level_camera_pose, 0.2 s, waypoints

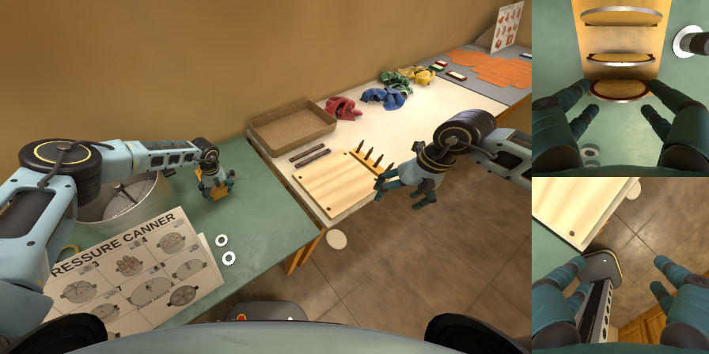R 356 453 275, -1 100 0, 96 1 -27, 79, tips 19 -48 131, 19 47 131, -19 47 131, -19 -47 131. L -185 637 409, 0 100 0, 85 0 52, 65, tips 18 40 131, 19 -41 131, -19 -36 131, -19 35 131. Base. Head 0 53. Camera 682, 0 80 60, 100 0 0
R589613319499600500596501473079t500500500i500500500m500500500r500500500 L454659352500600500585500552065t500500500i500500500m500500500r500500500 B500500500 E500500

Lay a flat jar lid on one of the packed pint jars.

R589614319499600500596500473080 L454658352500600500585500552050t500498500i500504500m500501500r500499500 E499500
